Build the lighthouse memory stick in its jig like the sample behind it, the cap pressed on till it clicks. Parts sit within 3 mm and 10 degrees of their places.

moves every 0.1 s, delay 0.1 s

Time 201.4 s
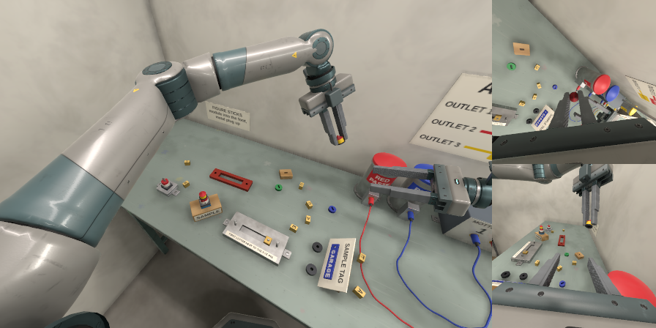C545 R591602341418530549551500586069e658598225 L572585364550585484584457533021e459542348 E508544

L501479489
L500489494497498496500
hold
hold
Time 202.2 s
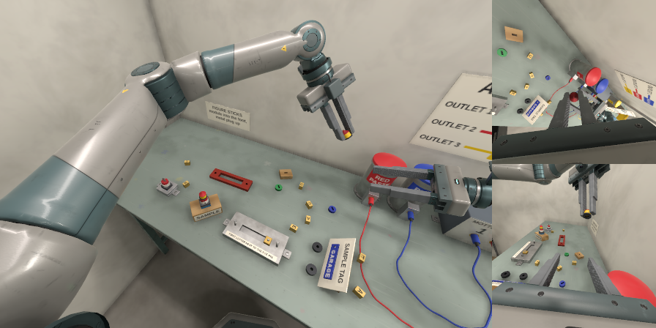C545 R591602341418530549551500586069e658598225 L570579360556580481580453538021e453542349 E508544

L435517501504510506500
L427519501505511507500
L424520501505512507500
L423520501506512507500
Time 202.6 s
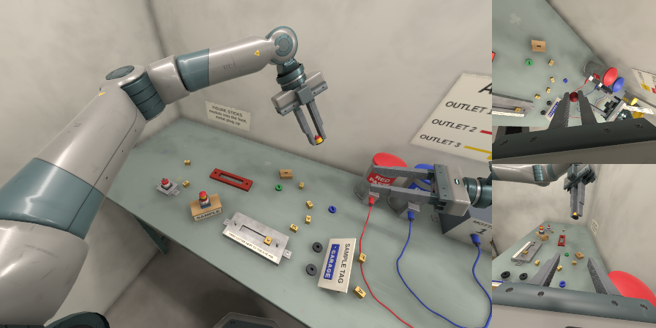C545 R591602341418531549551500586069e658598225 L551585361549585480586456527021e439544350 E508544

L424520501506512507500
L424519502506512507500
L423519502506512507500
L423518502506512506500
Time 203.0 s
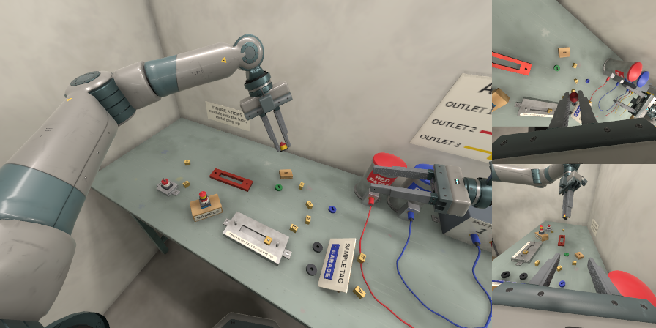C545 R591602341418531549551500586069e658598225 L526592362540589480591461512021e422547348 E508544

L423518502507512506500
L424518502507512506500
L424519502507512506500
L425519502507512505500
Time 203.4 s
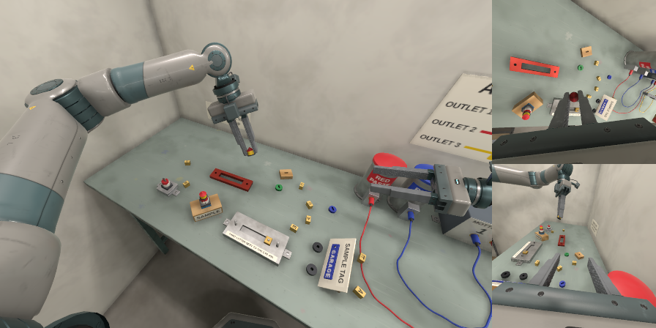C545 R592602341418531549551500586069e659598225 L502598363532593482594467497021e404549343 E508544

L424520502507512505500
L424520503508512504500e451506473
L424520503508512504500e451504470
L425520503508512504500
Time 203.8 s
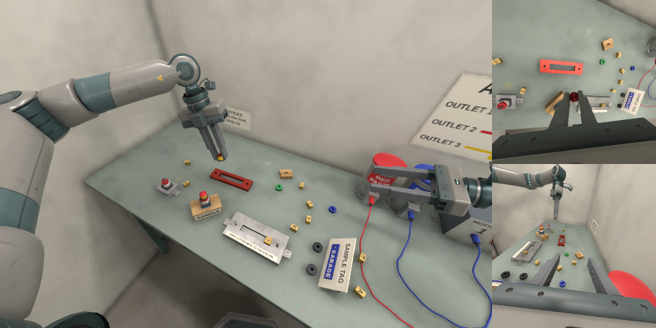C545 R592602341418530549551500586069e659598225 L477604364525596487594472482021e388552335 E508544

L426520503508512503500
L426521503509512503500
L427523503509511503500
L427524503509511502500
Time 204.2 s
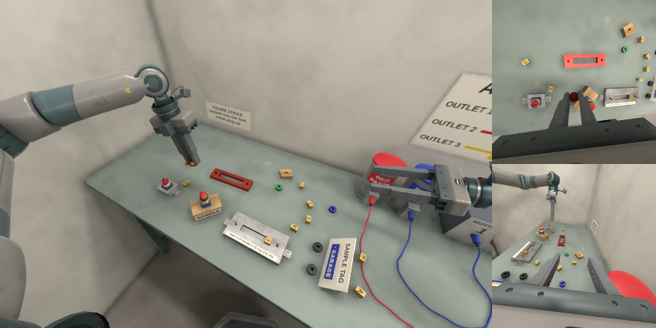C545 R592602341418531549551500586069e659598225 L454611365521598493592478467021e372554324 E508544

L430526503508511502500
L436528503508511502500
L445529503507510502500
L463528502506508501500
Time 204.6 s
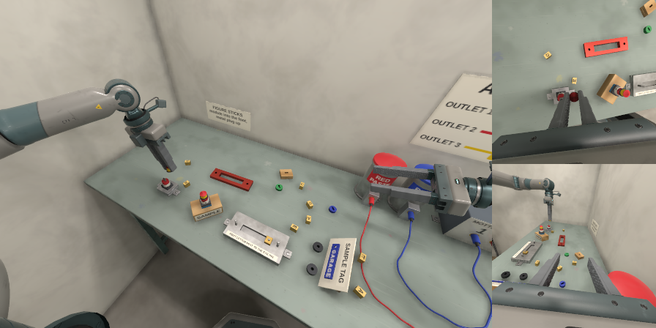C545 R592602341418531549551500586069e659598225 L432620367519598499587483454021e359557310 E508544

L479525501
L492517500503503500500
hold
L500503499
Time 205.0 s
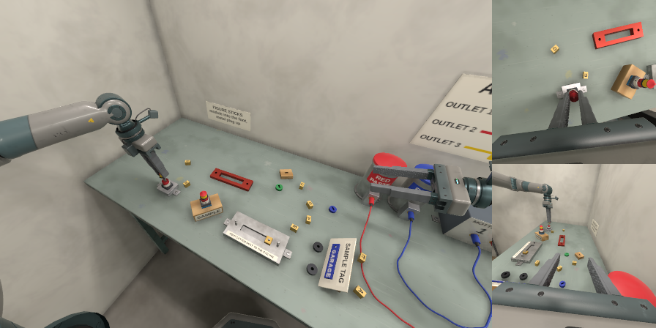C545 R592602341418531549551500586069e659598225 L425628368518598503584486448021e354560304 E508544

hold
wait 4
L501499499
hold
hold
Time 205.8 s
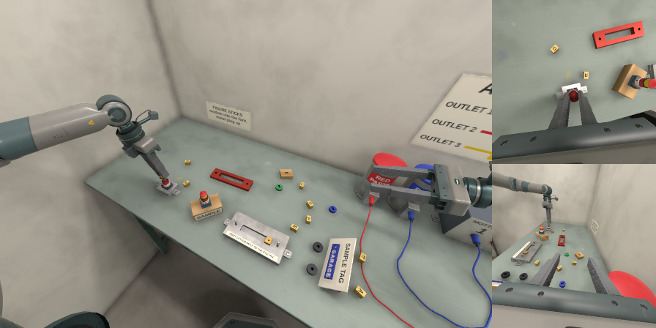C545 R592602341418531549551500586069e659598225 L425628367518598503584486447021e354561303 E508544

hold
L500501500e502497503
L499503501
L499504501
L500503499
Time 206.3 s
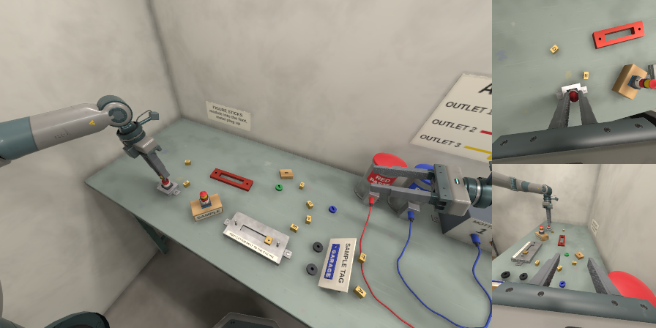C545 R592602341418531549551500586069e659598225 L425629368518598503584486447021e354560304 E508544

L500502497
L500501495
L500500495
L500501495
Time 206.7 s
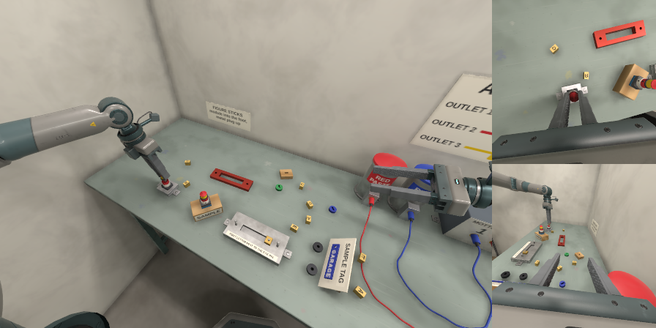C545 R592602341418531549551500586069e659598225 L425630367518598503584486447021e354560304 E508544

L500501497505499499500
L500502498510499499500
L500502498513500499500
L500503499514500499500
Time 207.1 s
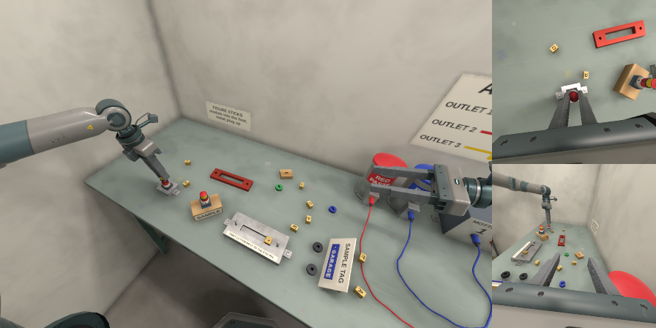C545 R592602341418531549551500586069e659598225 L425630367518598508584488448021e352560301 E508544

L500503499514500499500
L500504500513500499500
L500504499509501499500
L500504499
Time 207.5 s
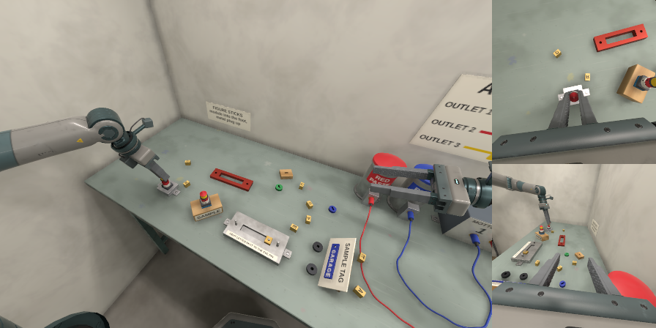C545 R592602341418531549551500586069e659598226 L425630367519595523584496446021e348561295 E508544

hold
hold
L500504499500500500500
hold
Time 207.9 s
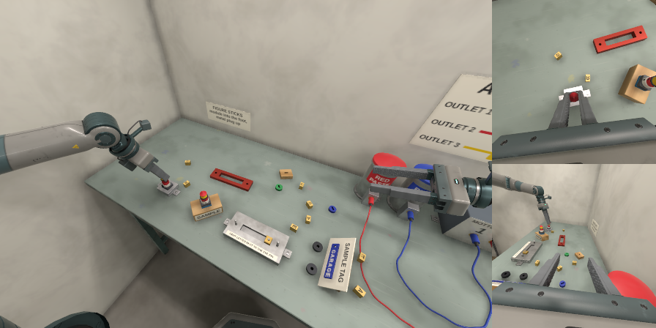C545 R592602341418531549551500586069e659598226 L425630367520594527584498446021e347561293 E508544

hold
L499501499494500501500
L500498500489500501500
L500496501486500501500
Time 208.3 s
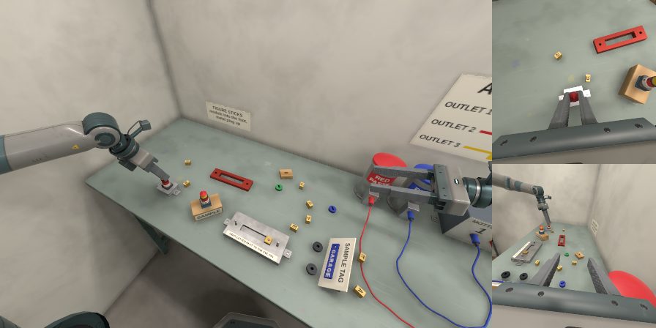C545 R592602341418531549551500586069e659598226 L425630367520594526584498446021e347561294 E508544

L501496501486500501500
L500495500486500501500
L500495500487500501500
L500496500491500501500
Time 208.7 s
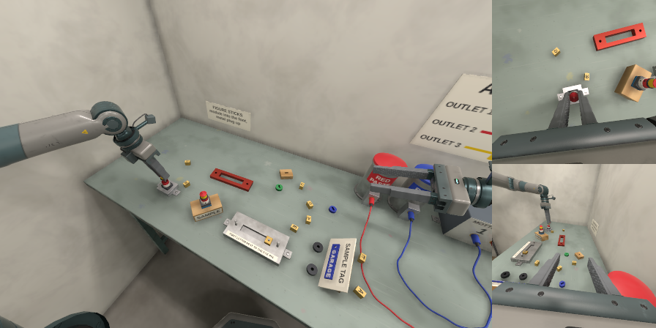C545 R592602341418531549551500586069e659598225 L425629367519598511584490447021e351560300 E508544

hold
L500499499498500500500
hold
hold
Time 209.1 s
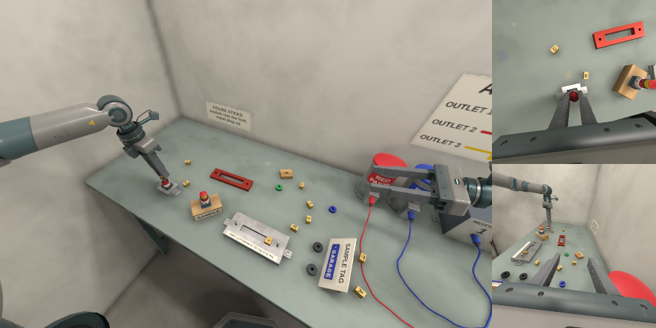C545 R592602341418531549551500586069e659598225 L425629367518598503584487448021e354560304 E508544

hold
L499501500
L498503500
L498503499
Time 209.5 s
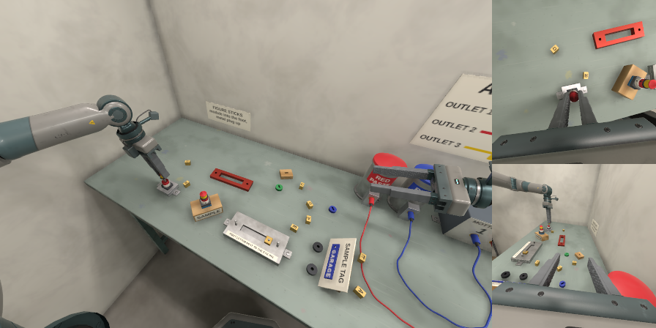C545 R592602341418531549551500586069e659598225 L425629368518598503584486448021e354560304 E508544

L499503498
L500501496
L500501496
L500500495
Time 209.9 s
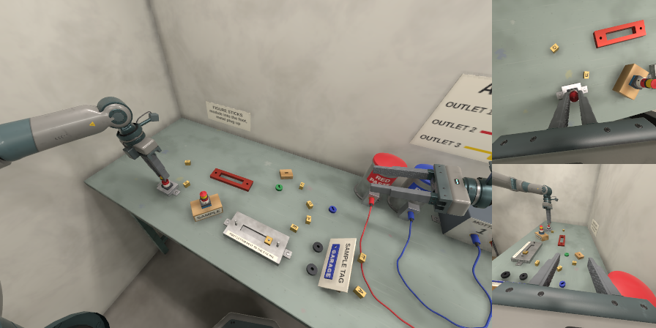C545 R592602341418531549551500586069e659598225 L425630367518598503584486448021e354561303 E508544

L500500496501500500500
L500501497505500500500
L500501498510500499500
L500501499513500499500
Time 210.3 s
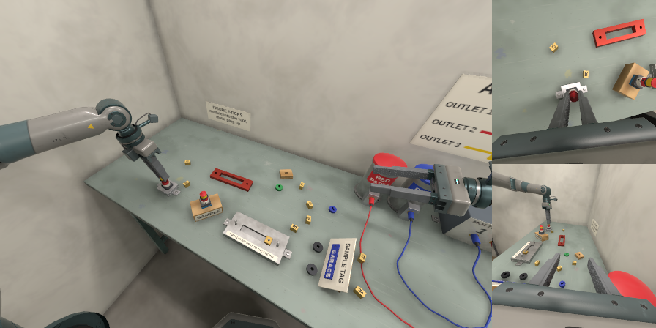C545 R592602341418531549551500586069e659598225 L425630366518598506584488448021e353561302 E508544

L500500499514500498500
L500501500514500499500
L500501500513500499500
L500500500510500499500
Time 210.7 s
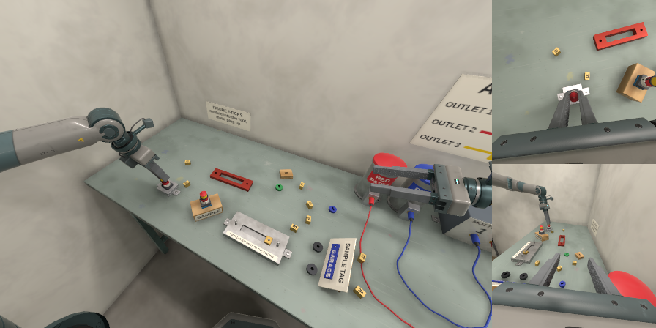C545 R592602341418531549551500586069e659598226 L425631367519596521584495446021e349561296 E508544

hold
hold
hold
hold
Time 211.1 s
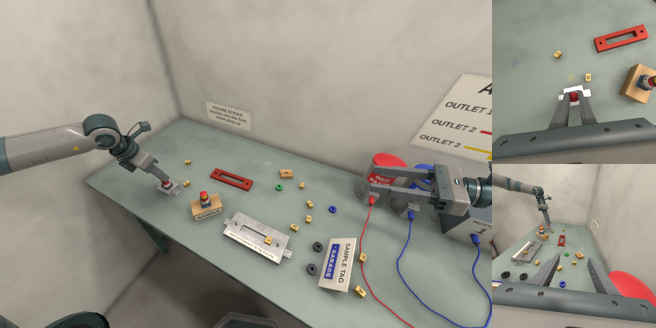C545 R592602341418531549551500586069e659598226 L425631367520594527584498446021e347561293 E508544

L500502499502500500500
L500504499504500500500
L500505499504500500500
L500505500
L500506500
